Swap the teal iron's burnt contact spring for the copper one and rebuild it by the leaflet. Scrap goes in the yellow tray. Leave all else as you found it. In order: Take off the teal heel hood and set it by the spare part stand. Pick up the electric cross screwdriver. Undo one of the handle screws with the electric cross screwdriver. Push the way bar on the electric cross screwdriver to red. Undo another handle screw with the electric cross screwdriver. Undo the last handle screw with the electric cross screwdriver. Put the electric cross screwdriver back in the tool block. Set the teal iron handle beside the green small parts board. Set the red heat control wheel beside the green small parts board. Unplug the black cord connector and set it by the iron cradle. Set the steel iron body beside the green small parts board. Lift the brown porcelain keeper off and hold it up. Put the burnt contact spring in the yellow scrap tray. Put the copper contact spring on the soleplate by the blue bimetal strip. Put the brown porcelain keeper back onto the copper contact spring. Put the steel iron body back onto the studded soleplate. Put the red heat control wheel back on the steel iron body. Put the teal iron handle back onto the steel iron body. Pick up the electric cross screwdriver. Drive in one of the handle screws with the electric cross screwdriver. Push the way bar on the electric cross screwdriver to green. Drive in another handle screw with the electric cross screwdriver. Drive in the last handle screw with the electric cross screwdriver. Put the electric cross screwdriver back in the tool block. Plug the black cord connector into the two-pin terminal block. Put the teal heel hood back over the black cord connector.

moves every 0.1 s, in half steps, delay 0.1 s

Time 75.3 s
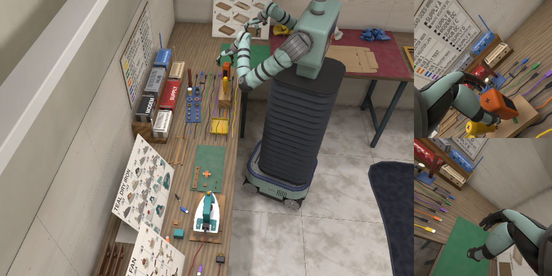C548 R563805747500600500410500544051t512507605i520571606m505571605e646800749 L521814683501600501600499496062t512498604i520425605m506424605e546793610

L502472499e506502515
Le501500506
L501498497
hold
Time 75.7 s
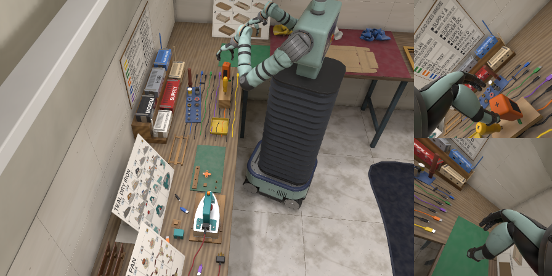C548 R563805747500600500410500544051t512507605i520571606m505571605e646800749 L521807683501600501600499496061t512497604i520425605m506424605e548794614

hold
hold
B500502501
B499507502
B498514503
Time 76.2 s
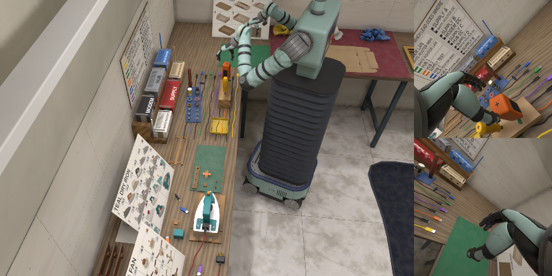C548 R563805746500600500410500544051t512507605i520571606m505571605e645800748 L521807683501600500600499496061t512497604i520425605m506424605e548794612

B498520505
B497525506
B496530507
B495535509
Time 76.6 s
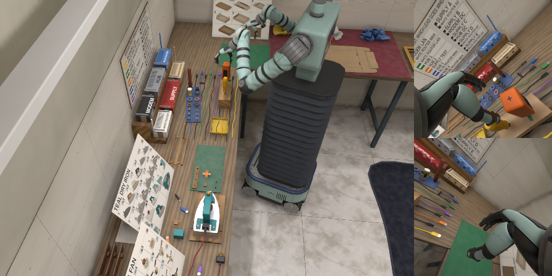C548 R558805736500600500410500543051t512507605i520571606m505571605e639800738 L517807672501600501600499498061t512497604i520425605m506424605e545794600

B495540511
B494545512
B494550512
B493554513
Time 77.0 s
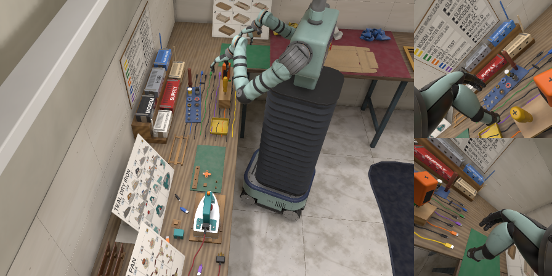C548 R550805716500600500408500540051t512507605i520571606m505571605e630800719 L511807650501600500600499501061t512497604i520425605m506424605e540794579

B492557515
B492561516
B492564516
B491566516
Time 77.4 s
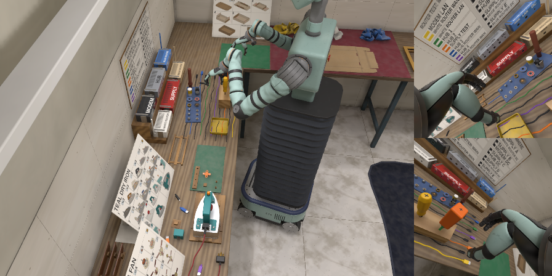C548 R540805691500600500407500536051t512507605i520571606m505571605e622800701 L504807624501600501600499505061t512497604i520425605m506424605e537794557

B491567517
B491569518
B490571518
B490572518
